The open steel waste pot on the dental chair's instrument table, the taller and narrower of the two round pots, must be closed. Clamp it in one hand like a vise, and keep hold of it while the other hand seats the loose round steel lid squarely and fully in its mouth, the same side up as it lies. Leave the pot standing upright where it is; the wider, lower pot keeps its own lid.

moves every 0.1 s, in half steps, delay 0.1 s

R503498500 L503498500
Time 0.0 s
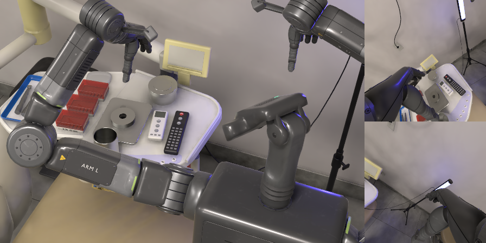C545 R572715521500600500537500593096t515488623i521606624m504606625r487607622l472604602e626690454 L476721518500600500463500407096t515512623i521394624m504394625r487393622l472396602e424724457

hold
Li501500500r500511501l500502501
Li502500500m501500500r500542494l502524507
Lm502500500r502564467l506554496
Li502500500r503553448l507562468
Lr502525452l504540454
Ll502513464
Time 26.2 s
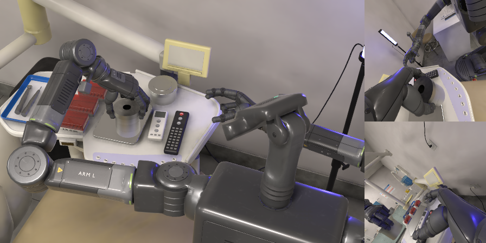C545 R525778538401500485485500599087t515496625i524598626m506598626r490541565l478540558e640775477 L461767518500600496401500490059t515490624i524416626m506416625r490458556l478458551e418748453

Rr500499501 L433526463499492502500
Rl501499501 L456542476497494500500
L479550488
L495550494
L500544497502500501500
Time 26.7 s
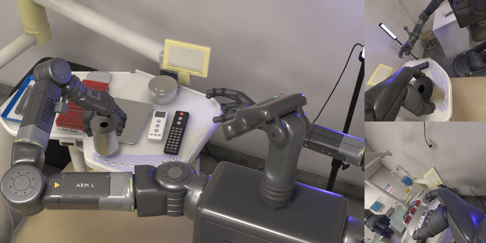C545 R525778538401500485485500599087t515496625i524598626m507598626r490540566l479539560e640775477 L450778513500600495401500485059t515490624i524416626m506416625r490458556l478458551e418748442

L501536498
L501526498
L501514498
hold
L503498500
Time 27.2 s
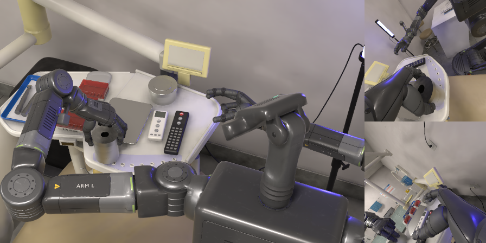C545 R525777538401500485485500599087t515496625i524598626m507598626r490540566l479539560e640775477 L450785513500600496401499485059t515490624i524416626m506416625r490458556l478458551e419749440

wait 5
R500500500 L503498500
hold
Lt500487499i499506500m501507499
L501496498
hold
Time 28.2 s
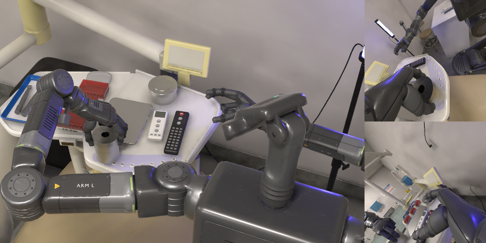C545 R525778538401500485485500599087t515496625i524598626m507598626r490540566l479539560e640775477 L450785513500600496401499485059t515490624i524416626m507416625r490458556l478458551e419749440

Lt500490500i499505500m500506499
Lt500497500i500501500m500502500
L501496498t500501500i500499500m500499500
Lt500501500i500498500m500498500
Lt500501500i500498500m500498500
Lt500502500i500497500m500498500
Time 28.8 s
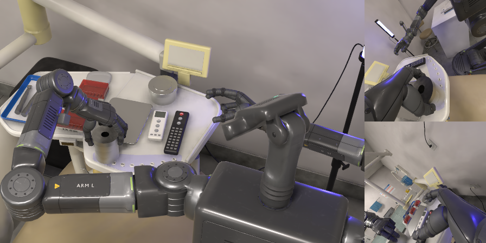C545 R525778538401500485485500599087t515496625i524598626m507598626r490540566l479539560e640775477 L450785513500600496401499485063t515492624i524414626m507414626r490458556l478458551e419749440

Lt500506500i500495500m500495500r500501501l500501501
Lt500511500i500490500m500490500r500503503
L503494500r500502506l501502505
L503482500m500494500l501501503
L503466500l500500504
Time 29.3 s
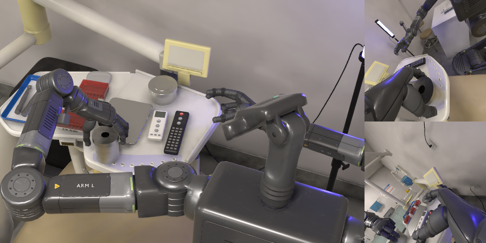C545 R525778538401500485485500599087t515496625i524598626m507598626r490540566l479539560e640775477 L450784513500600496401499485083t515503624i524404626m507405626r490460560l478460554e419749440

L503448502r500500502l500501504
L506434502r500500502l501501504
L512422496r500500502
L521416488r500500502e500500524
L531420477r500500502l500500501e499504519
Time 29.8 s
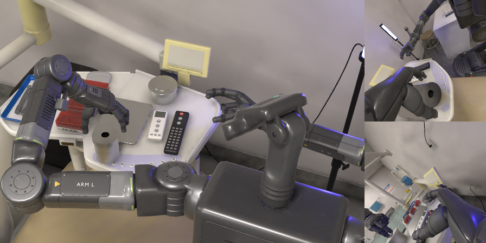C545 R525778538401500485485500599087t515496625i524598626m507598626r490540566l479539560e640775477 L452769513500600496401499485085t515504624i524403626m507404626r490460564l479461559e418748445

L539434469
L540444464
L536458466
L525474478
R503498500 L510490492
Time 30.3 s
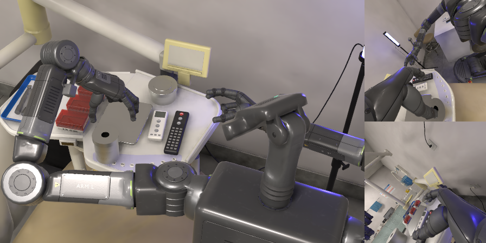C545 R525778538401500485485500599087t515496625i524598626m507598626r490540566l479539560e640775477 L461754506500600496401499485085t515504624i524403626m507404626r490460566l478461560e418747447

hold
hold
hold
hold
hold
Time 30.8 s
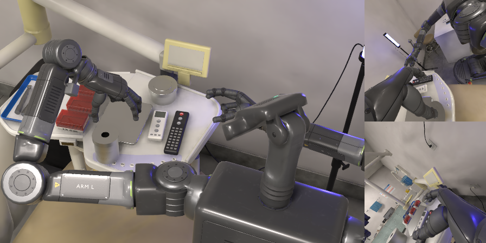C545 R525778538401500485485500599087t515496625i524598626m507598626r490540566l479539560e640775477 L461754505500600496401499485085t515504624i524403626m507404626r490460566l478461560e418747447

hold
hold
hold
hold
hold
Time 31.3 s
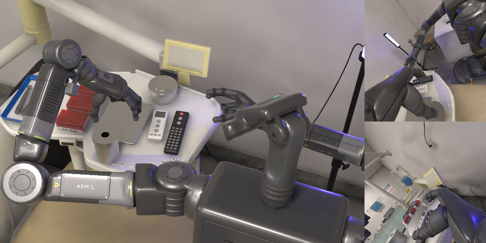C545 R525778538401500485485500599087t515496625i524598626m507598626r490540566l479539560e640775477 L461754505500600496401499485085t515504624i524403626m507404626r490460566l478461560e418747447

done
